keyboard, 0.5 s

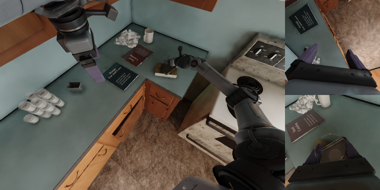R 225 627 670, -24 62 75, 95 0 31, 69. L -147 257 250, 2 100 4, 30 3 -95, 94. Base. Camera 730, 0 87 48, 100 0 0

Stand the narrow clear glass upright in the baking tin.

R> f15 x10
